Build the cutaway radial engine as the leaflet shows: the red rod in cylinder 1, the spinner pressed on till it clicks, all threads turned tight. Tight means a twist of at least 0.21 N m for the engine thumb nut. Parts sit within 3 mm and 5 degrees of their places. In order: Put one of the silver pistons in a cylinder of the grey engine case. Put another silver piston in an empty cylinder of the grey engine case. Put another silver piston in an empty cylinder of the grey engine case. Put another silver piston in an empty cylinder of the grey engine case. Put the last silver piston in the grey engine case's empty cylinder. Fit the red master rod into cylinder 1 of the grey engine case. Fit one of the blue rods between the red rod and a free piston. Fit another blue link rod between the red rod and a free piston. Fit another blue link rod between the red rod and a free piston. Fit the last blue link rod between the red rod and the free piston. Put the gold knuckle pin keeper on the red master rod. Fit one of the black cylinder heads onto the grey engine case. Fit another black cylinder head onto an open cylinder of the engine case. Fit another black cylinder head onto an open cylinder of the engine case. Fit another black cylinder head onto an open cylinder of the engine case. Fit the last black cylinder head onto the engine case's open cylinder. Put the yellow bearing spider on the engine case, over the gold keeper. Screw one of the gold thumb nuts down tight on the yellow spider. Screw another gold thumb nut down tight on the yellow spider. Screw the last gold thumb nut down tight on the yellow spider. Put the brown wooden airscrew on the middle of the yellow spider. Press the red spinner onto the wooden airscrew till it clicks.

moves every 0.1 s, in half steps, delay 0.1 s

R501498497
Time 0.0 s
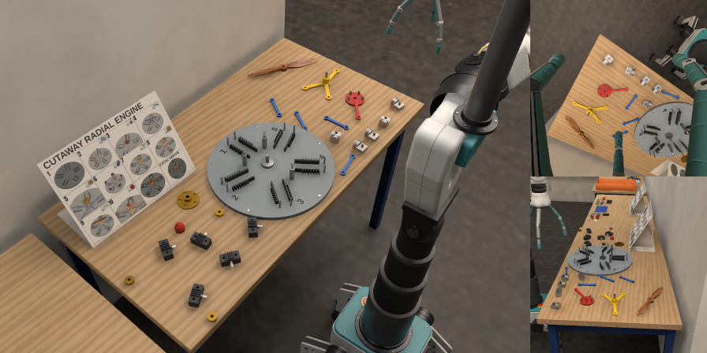C550 R622751611500600500441500419175t500404700i583548700m417548700e696689557

R500496496
hold
Re500510500
Re498516501
R499496498e498524501
Re496528505
Re497534504
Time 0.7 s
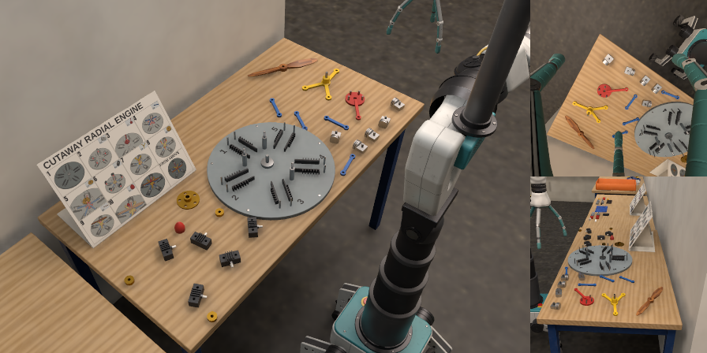C550 R622751611500600500441500419175t500404700i583548700m417548700e696691558

Re496538505
Re496544505
Re494548506
Re493552508
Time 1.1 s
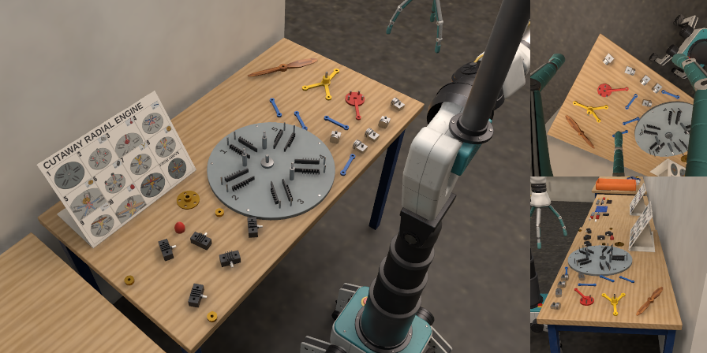C550 R622751611500600500441500419175t500404700i583548700m417548700e695698559

Re491552509
R500494496e490554510
R500496496e486560512
Re485564515
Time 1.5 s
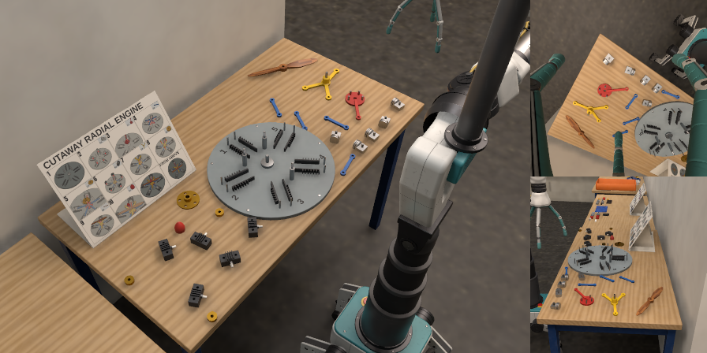C550 R622751611500600500441500419175t500404700i583548700m417548700e694705560

Re485560515
Re487546509
Re490530503
R503498496e492518498
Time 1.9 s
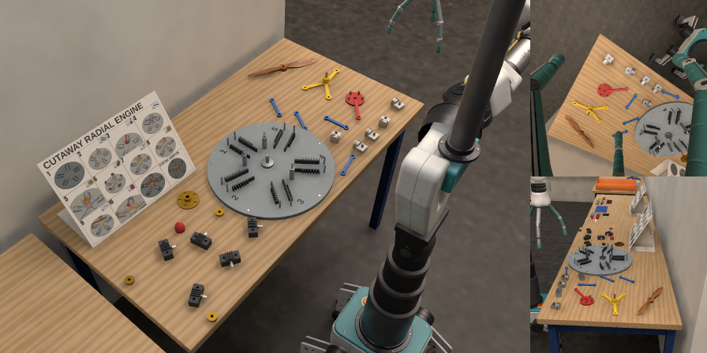C550 R622751611500600500441500419175t500404700i583548700m417548700e691715563

Re493512492
Re492510490
Re491510491
R498496496e490510490
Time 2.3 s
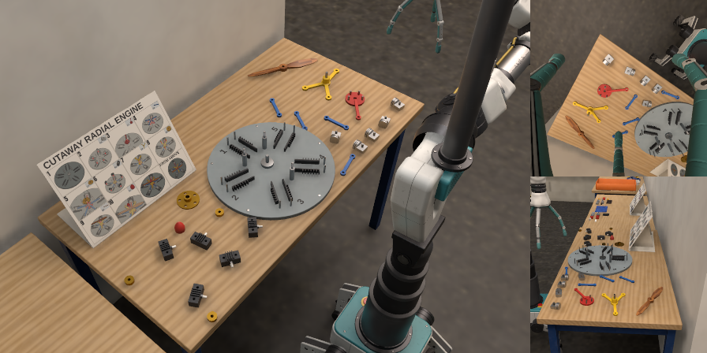C550 R622751611500600500441500419175t500404700i583548700m417548700e689717562

Re488510491
Re487512489
Re488512491
Re490510490
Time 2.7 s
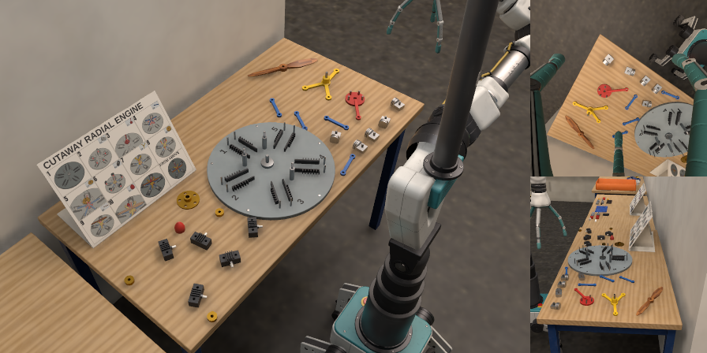C550 R622751611500600500441500419175t500404700i583548700m417548700e687719560

R501498497e492508490
Re493508492
Re493508495
hold
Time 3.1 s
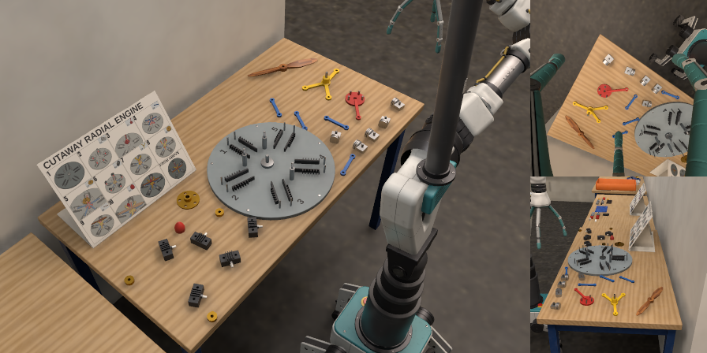C550 R622751611500600500441500419175t500404700i583548700m417548700e686719558

R498498496
hold
hold
R500504496t500501500i499499500m501499500e500500496
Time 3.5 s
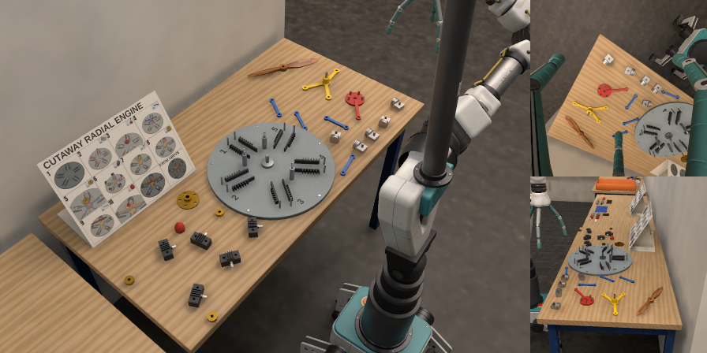C550 R622751611500600500441500419175t500404700i583548700m417548700e686719558

R501506497t500507500i494497500m506497500e501494490
R501506497t500512500i490494500m510494500
Rt500511500i490495500m510495500
Rt500511500i491495500m509495500
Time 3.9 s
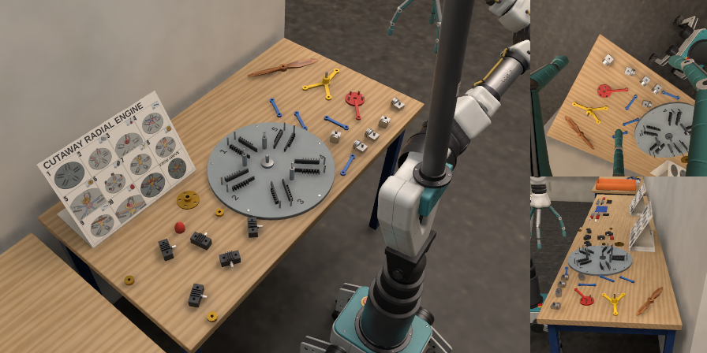C550 R622752611500600500441500419159t500414700i575543700m425543700e686718556

Rt500511500i491495500m509495500
Rt500511500i491494500m509494500
Rt500511500i491494500m509494500
Rt500511500i491494500m509494500
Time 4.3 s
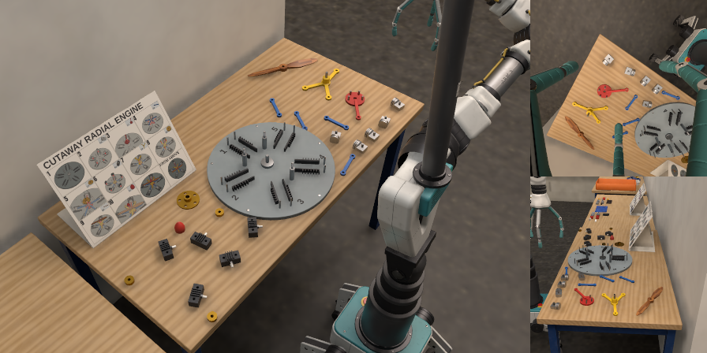C550 R622752611500600500441500419135t500427700i564537700m436537700e686718556

R500496496t500511500i490495500m510495500
R499496494t500511500i490495500m510495500
R501494493t500511500i490495500m510495500
Rt500511500i490494500m510494500
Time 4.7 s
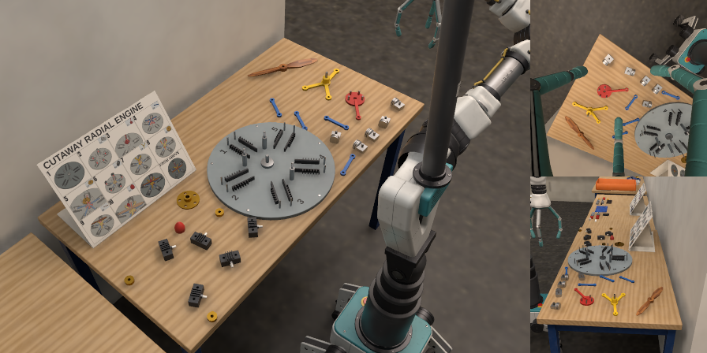C550 R622752611500600500441500419106t500441700i552530700m448530700e686717556

R500496496t500512500i490494500m510494500
Rt500512500i490494500m510494500
Rt500512500i490494500m510494500
Rt500512500i490494500m510494500
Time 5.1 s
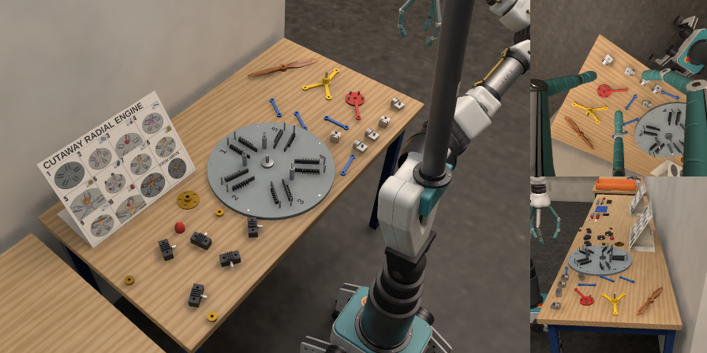C550 R622752610500600500441500419073t500459700i538522700m462522700e686717556

Rt500512500i489494500m511494500
R500500504504504500500t500513500i489494500m511494500
R499504519509512500500t500513500i489494500m511494500
R499508539518520499500t500513500i489493500m511493500e499496498
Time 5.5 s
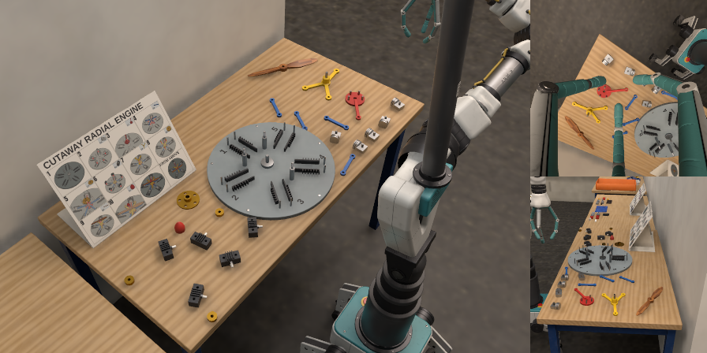C550 R622752611500600501440501420041t500475700i524514700m476514700e686717556

R500512562527530499500t500506500i490494500m510494500e500490496
R501514586536538499500t500504500i495497500m505497500e498486492
R506514606546544500500t500504499i497498499m503498499e498484492
R509510625556546502500t500501500i498499500m502499500e499482489
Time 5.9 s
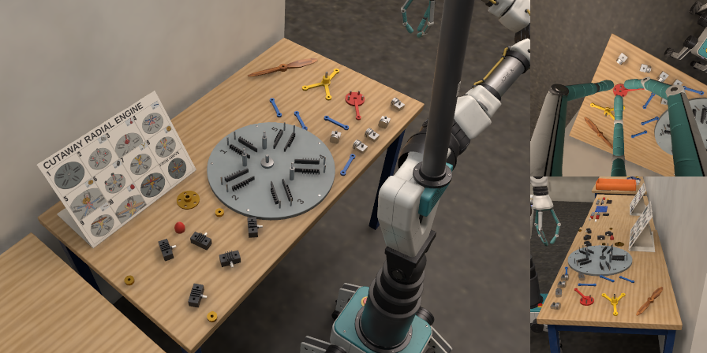C550 R622754622502599514428512432018t500485700i514508700m486508700e685715555

R511500637564546504500e500480487
R512488644572540506500t500499500e498476483
R508476644577534508500e497474481
R498466638580522509500e497472481
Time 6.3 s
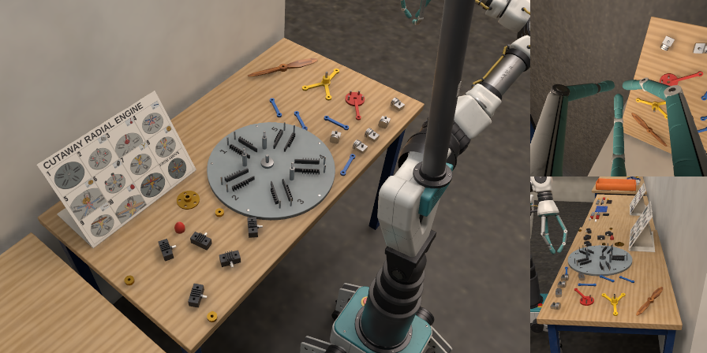C550 R624754647508589545414529459015t500486700i512507700m488507700e685711553

R483460623580508509500e494470481
R464458604576494511500e494470481
R443468579568480511500e493470479
R428484555555468513500e492472481
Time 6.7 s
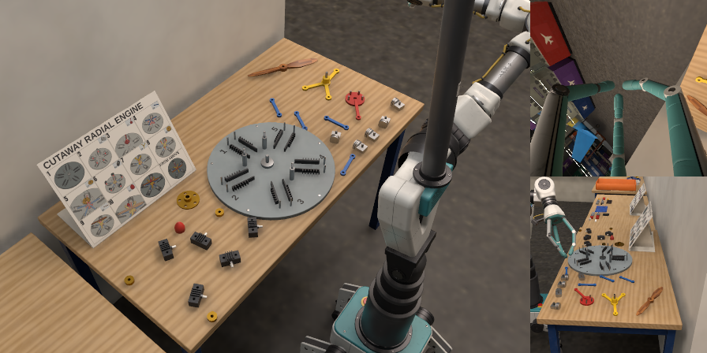C550 R623748667509566574410537477015t500486699i512507700m488507700e684706550

R421508532541458512500e490472482
R422534511525454509500e491476487
R429556491513452507500e490480490
R441574475502452504500e492484493
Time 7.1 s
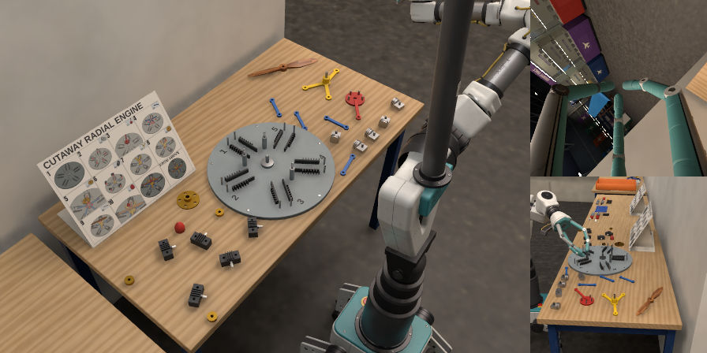C550 R608747676487544589413539468015t500486699i512507700m488507700e681699546

R455586463491456500500e493488495
R471590455485460497500e494490497
R479588450482466496500e492492498
R489580451481472494500e493492499
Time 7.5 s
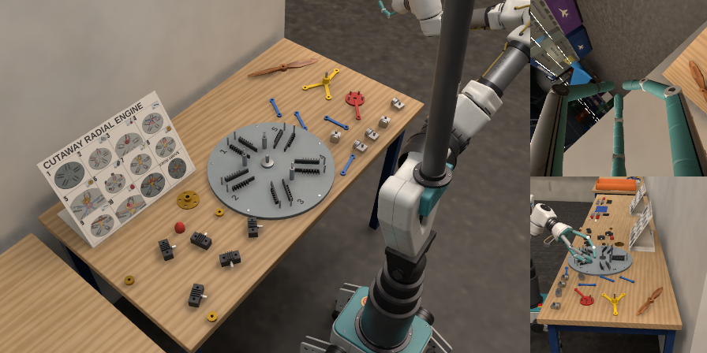C550 R599761671467547582423537447015t500486699i512507700m488507700e680697545

R496566455482480496500e493494499
R500548463485486497500e495496503
R501528477
R502512487495494498500
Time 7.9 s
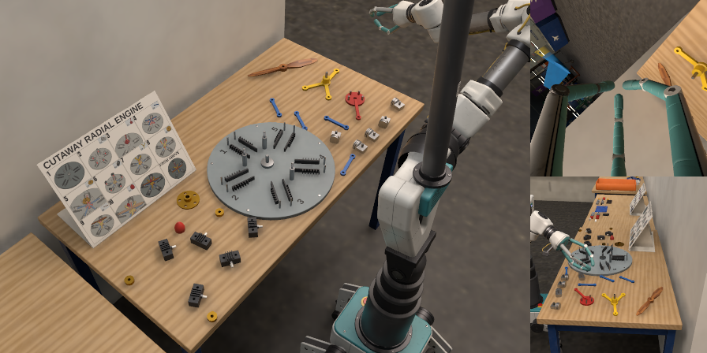C550 R598773664459555573431533436015t500486699i512507700m488507700e679695544

hold
hold
hold
hold
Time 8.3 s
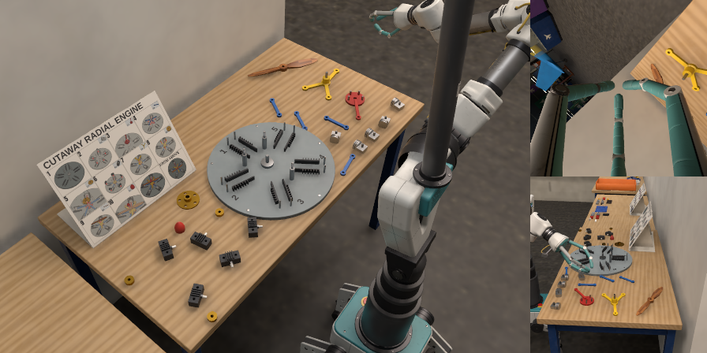C550 R598774663458557571432532434015t500486699i512507700m488507700e679695544

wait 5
R497494495
R490492490500496504500
R481490483498490508500
R472488474498484513500
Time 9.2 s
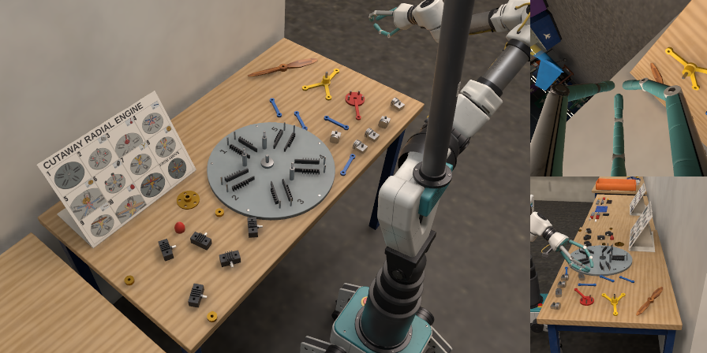C550 R597773662456556570433531433015t500486699i512507700m488507700e680696543

R467486465494478515500
R461488453493472517500
R457488442489468517500e545556503
R454494429487462518500e550570504
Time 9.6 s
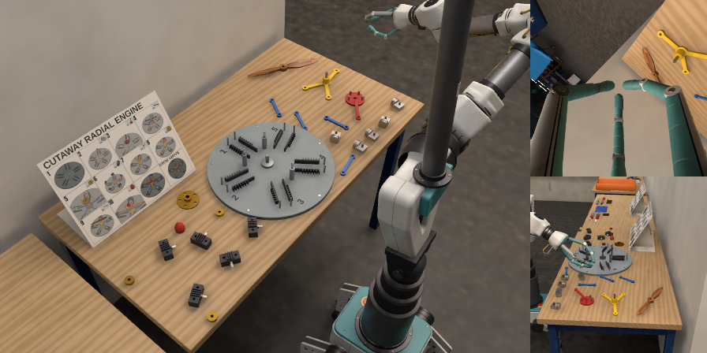C550 R589771655442554561440523423015t500486699i512507700m488507700e685701543

R459504417484460513500e551578506
R464518406480456509500e550588509
R471526397480454504500e548594513
R483540393476454497500e542600518
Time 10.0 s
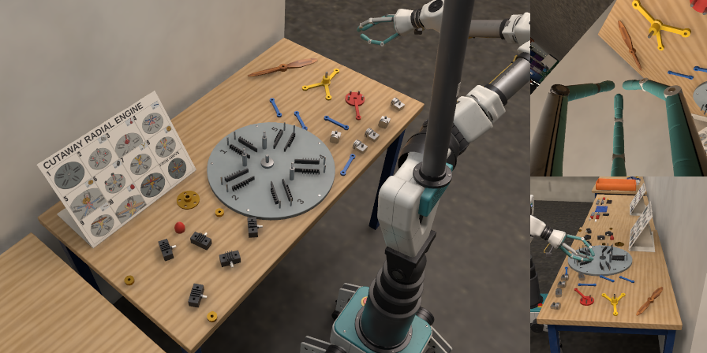C550 R583773643428554544455513412015t500486699i512507700m488507700e691710543

R496556393475456488500e537604521
R511570398473460480500e528606526
R525582409473464471500e519604531
R541590421474468462500e510600535
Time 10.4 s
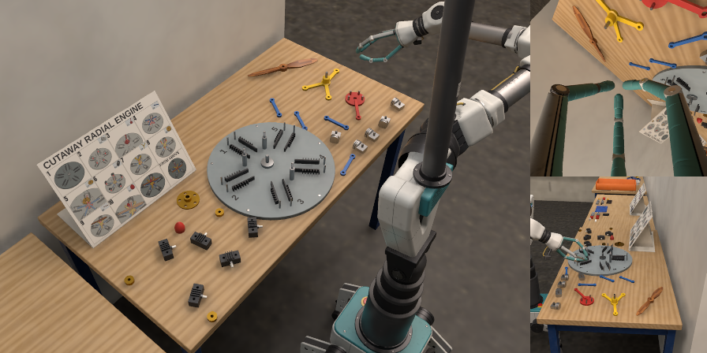C550 R582782624424562519477502403015t500486699i512507700m488507700e698725544

R554594436475476454500e502596538
R565592456478482448500e493590542
R574588473481492444500e486582544
R579578491486498441500e479572546
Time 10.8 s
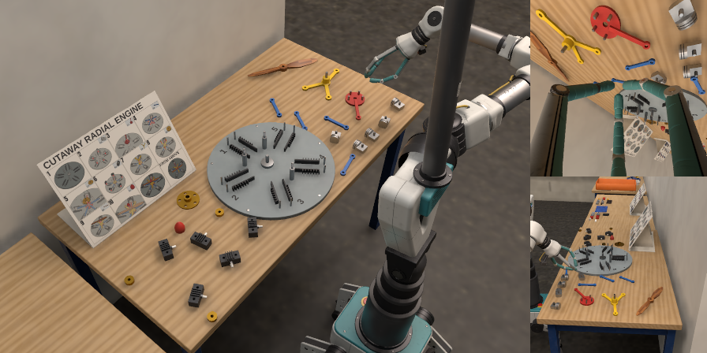C550 R593801613443582499490492401015t500486699i512507700m488507700e699744551

R583566502488506440500e475564546
R583550514493512442500e473552542
R580536520495516446500e472544540
R577522524500518450500e474536535
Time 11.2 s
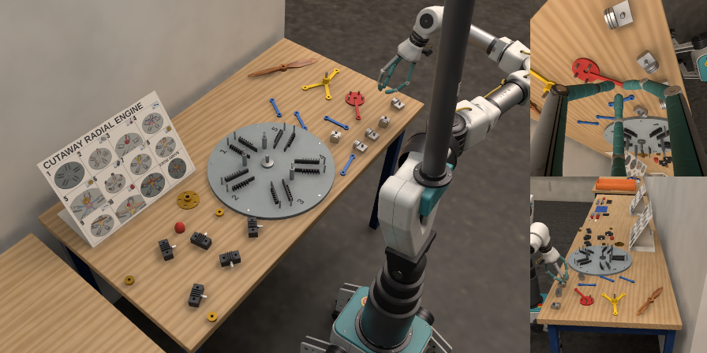C550 R608812615470595497482491402015t500486699i512507700m488507700e696753557

R568512524500520454500e472530536
R561502524501520461500e477524529
R547498520502518467500e479518525
R538494516503514476500e485512518
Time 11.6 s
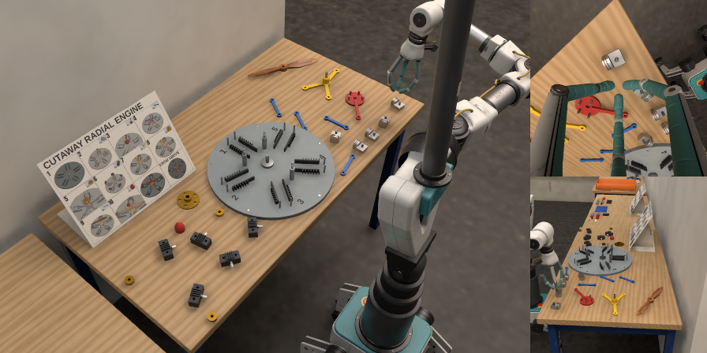C550 R620814619492600499471496405015t500486699i512507700m488507700e692757562

R526494511502510483500
R516494505501506490500
R507496501502504495500
hold
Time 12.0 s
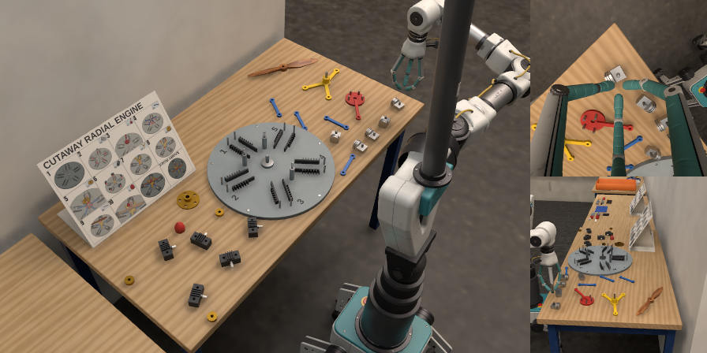C550 R624813621499600500466499406015t500486699i512507700m488507700e690758563

hold
hold
R500518496
R500542496500498500500
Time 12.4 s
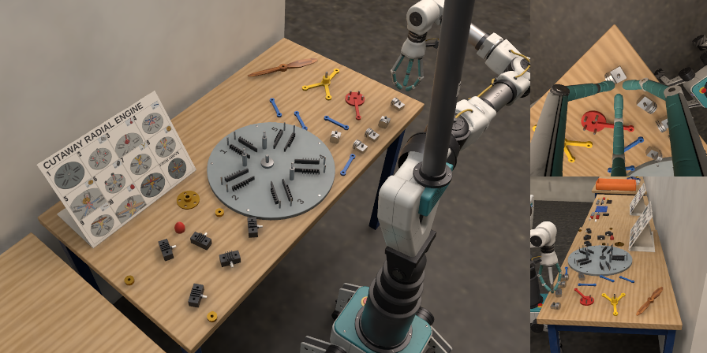C550 R624814621500600500466500406015t500486699i512507700m488507700e690758563

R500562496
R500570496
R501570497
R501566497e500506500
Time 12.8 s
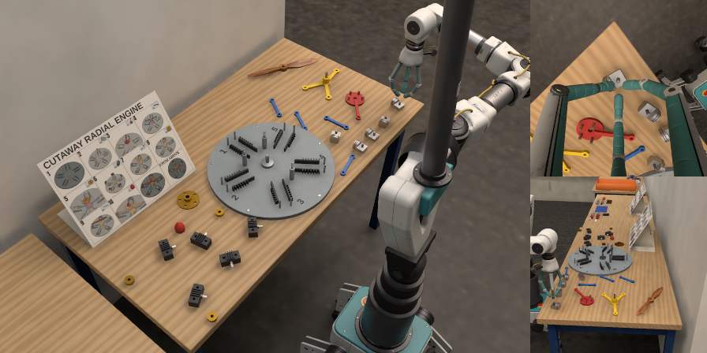C550 R623825621500600500466500406015t500486699i512507700m488507700e691757562

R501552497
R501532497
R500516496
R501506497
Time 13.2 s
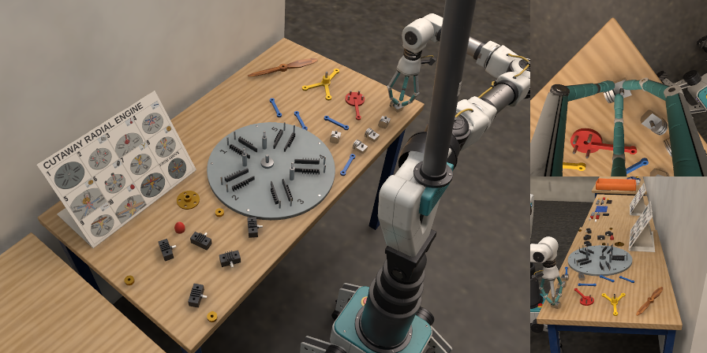C550 R624831620500600500466500406015t500486699i512507700m488508700e691758562

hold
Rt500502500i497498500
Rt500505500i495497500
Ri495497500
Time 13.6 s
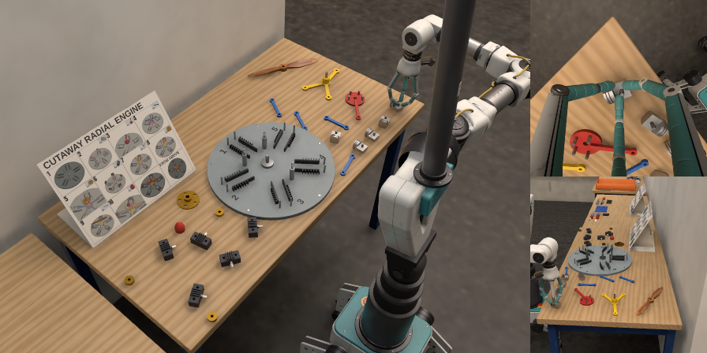C550 R624832620500600500466500406013t500487699i511506700m488509700e692758562

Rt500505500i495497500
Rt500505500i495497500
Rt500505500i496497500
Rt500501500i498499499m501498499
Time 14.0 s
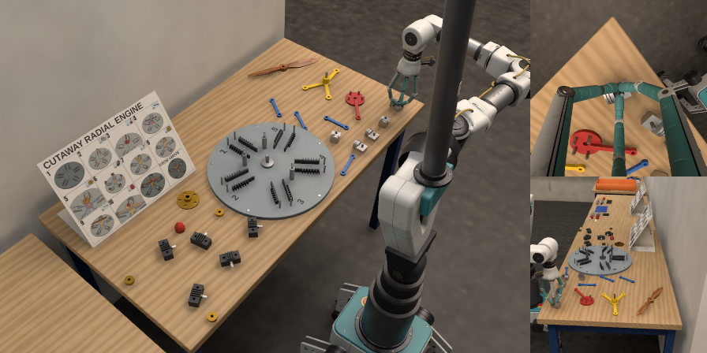C550 R624832620500600500466500406005t500494700i505503701m488509700e692758562

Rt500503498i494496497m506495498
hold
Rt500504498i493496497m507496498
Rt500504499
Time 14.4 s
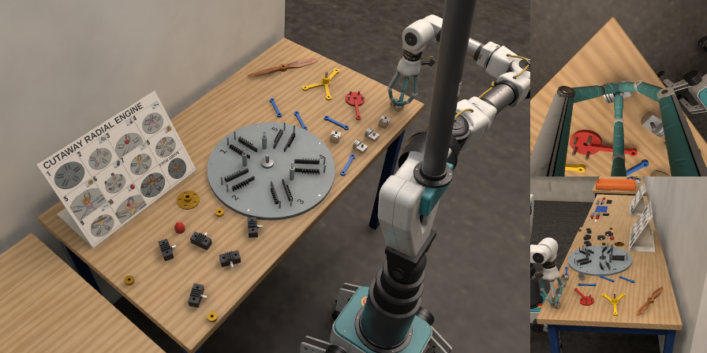C550 R624832621500600500466500406003t500494699i505502700m489506699e692758562

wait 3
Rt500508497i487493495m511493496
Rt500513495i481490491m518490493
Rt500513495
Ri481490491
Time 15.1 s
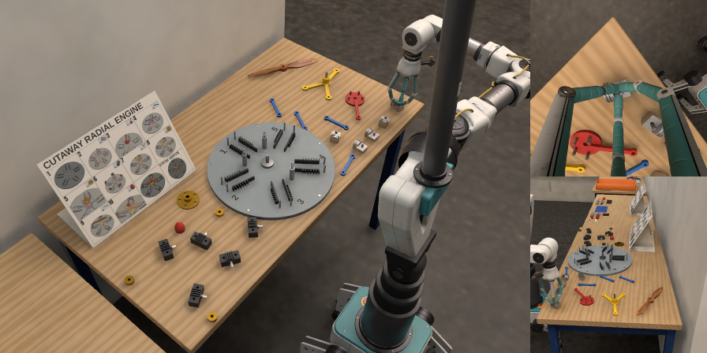C550 R624832621500600500466500406000t500496698i505502700m490504699e692758562

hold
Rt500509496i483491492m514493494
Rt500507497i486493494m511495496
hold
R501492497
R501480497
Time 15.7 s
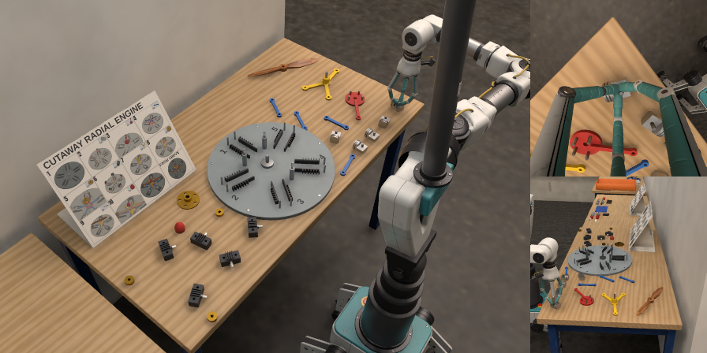C550 R624832621500600500466500406001t500496698i505502700m490504699e692758562

R495458496
R489428492
R472406486500498500500
R449396478500496500500t500509497i484491493m513494495e470500532
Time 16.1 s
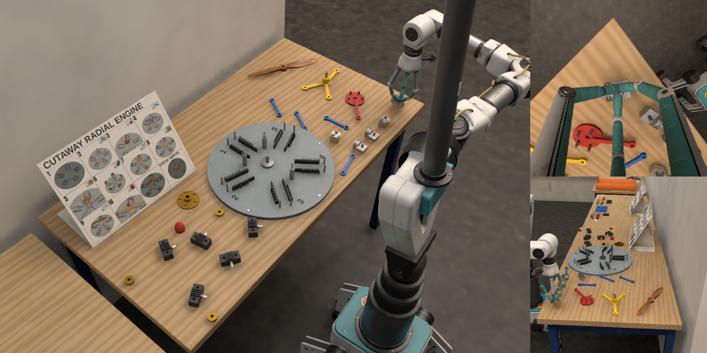C550 R623825620500600500466500406001t500496698i505502700m490504699e691758562

R424400469502494499500t500510496i482490492m515493494
R398412460502492499500t500511496i481489491m517493493
R380430452501490497500
R365446444499488498500t500511496
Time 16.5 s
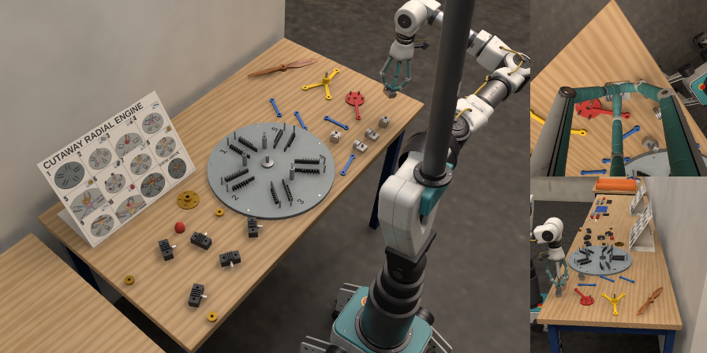C550 R611811616500600501469501405000t500497698i504503700m491502698e686757568

R356460442500486500500i481488491
R353474439500486500500
R351482440500486500500
R350490438500488500500
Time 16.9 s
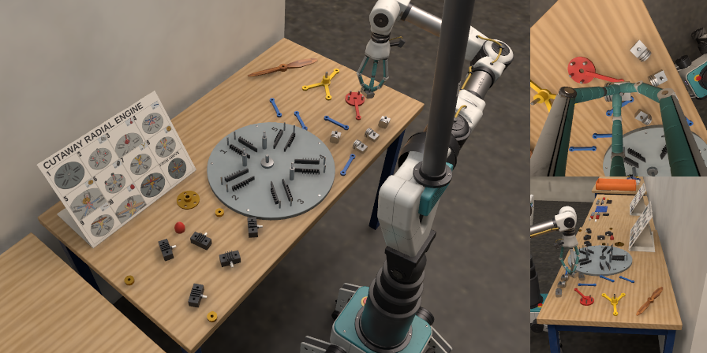C550 R585804606501600501478501403000t500498698i504504700m491502698e667753582

R349494441500488500500
R350496438498488501500
R350496438499486503500e368486542
R350496438501486502500e366482534
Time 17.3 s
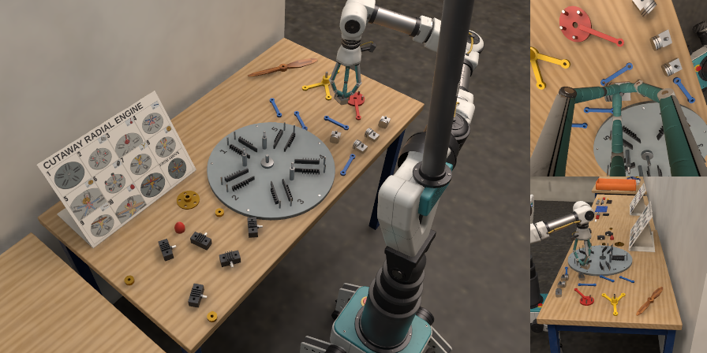C550 R561804597501600500484501401000t500498698i504504700m491502698e646751591

R350496438501488502500e361478526
R351498440501488502500
R351498440501488502500
R351498440501486502500
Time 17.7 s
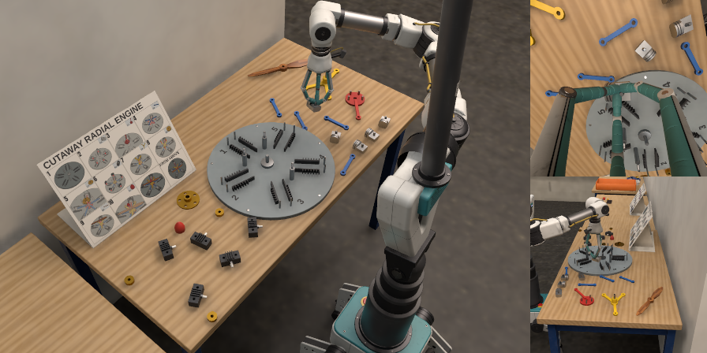C550 R537804588501600501491501400000t500498698i504504700m491502698e623747594

R348498439501486502500
R350496438500488500500
R350498438500488500500
R350500438501488502500
